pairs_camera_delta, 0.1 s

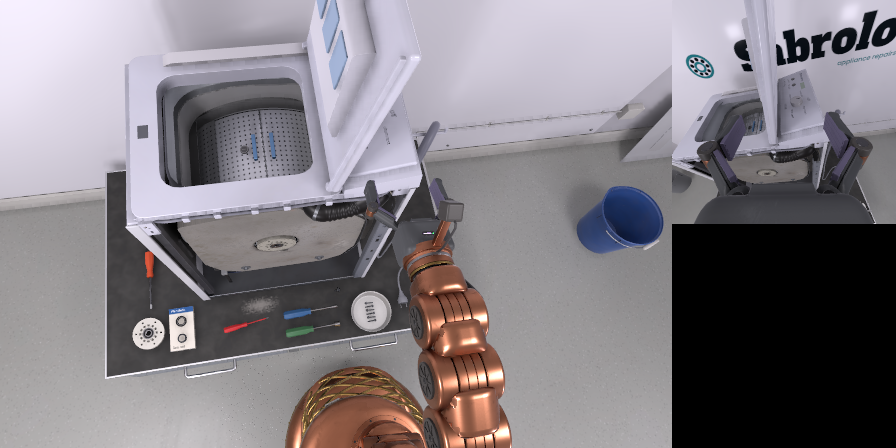R 102 -62 706, -18 -82 54, 97 -5 24, 96. Camera 2045, 8 -34 -94

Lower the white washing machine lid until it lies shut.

position x=-6 y=-22 z=-34 rotation rx=+10.2 ry=-2.0 rz=+2.6
